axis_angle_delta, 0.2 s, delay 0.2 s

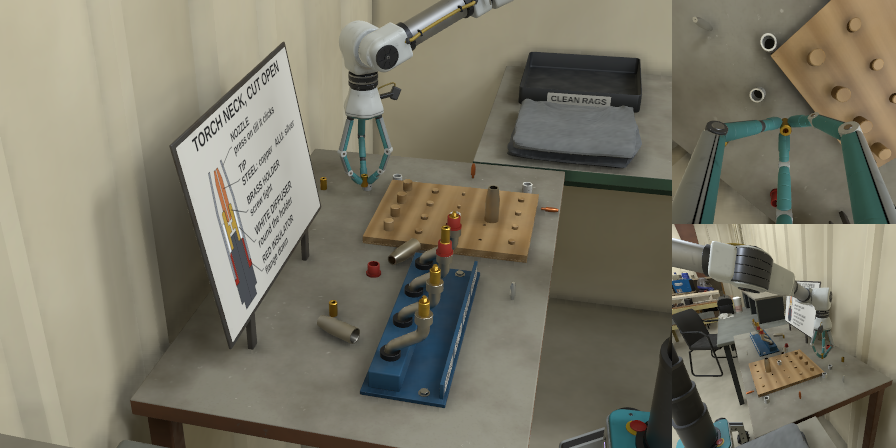R 689 -219 54, 0 0 -100, -27 96 0, 10, tips 0 -9 199, 10 6 199, -11 6 199. Base. Camera 394 1449 869, 18 -86 -48, -98 -20 -2

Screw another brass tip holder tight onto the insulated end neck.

position: -1.2 1.8 1.7; rotation: 0.01 0.01 1.00 9.5; gripper: 0.0; thumb: 0.0 1.1 -0.4; index: -1.5 -0.8 -0.7; middle: 1.3 -0.8 -0.5
